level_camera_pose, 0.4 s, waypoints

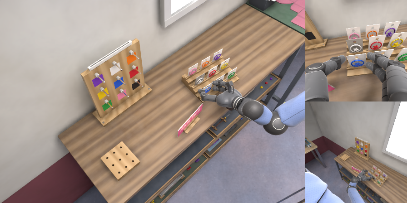R 213 997 719, -49 46 74, 87 16 47, 59, tips 0 -42 177, 15 40 178, -15 40 178. Base. Camera 1069, -4 83 55, 100 5 0
R553749430451546574587516547059t500500500i500500500m500500500 B500500500

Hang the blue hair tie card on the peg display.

R553749430451547574587517547051t500505500i500496500m500495500 B500501500
